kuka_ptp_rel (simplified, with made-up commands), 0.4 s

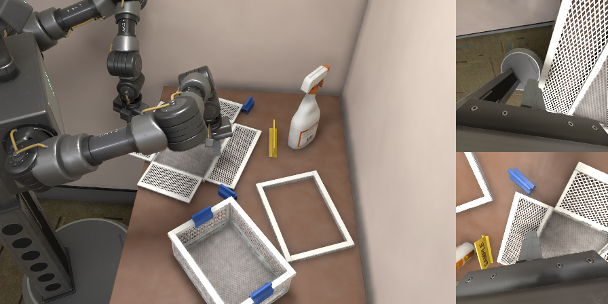R joints 112 20 -117 99 -70 10 -95, 562 -189 103, 12 -6 -99, -98 15 -13, 0. L joints 110 0 -113 125 -62 14 77, 339 61 55, -12 12 -99, 71 -69 -17, 0. Torso joints 740. Base. Camera 251 -1039 1166, 24 60 -76, 93 -37 1

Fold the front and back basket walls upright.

R: PTP_REL {A1 -6.32, A2 -2.07, A3 -2.00, A4 -17.50, A5 -0.09, A6 -0.44, A7 9.14}
L: PTP_REL {A1 -0.56, A2 -0.11, A3 -0.06, A4 0.53, A5 0.11, A6 -0.66, A7 1.11}
